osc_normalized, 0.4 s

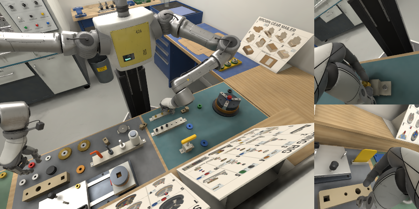R 474 -614 169, 0 1 -100, 71 -70 0, 10, tips 16 33 135, 17 71 136, 7 47 81, -11 43 71. L 409 56 11, 0 1 -100, 89 45 0, 2, tips 18 -38 121, 19 -65 122, 7 -47 76, -11 -44 67. Camera 897 -240 732, -60 27 -75, 47 88 -6

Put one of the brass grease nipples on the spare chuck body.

[0.000, 0.000, 0.000, 0.000, 0.000, 0.000, 0.80, 0.000, 0.000, 0.000, 0.000, 0.000, 0.000, 0.000, 0.000, 0.000, 0.000, 0.000, 0.000, 0.002, 0.003, 0.127, 0.000, 0.000, 0.000, 1.00, 0.001, 0.008, 0.006, -0.002, -0.004, 0.006, 0.000, -0.001, -0.026, 0.000, -0.007, -0.018]
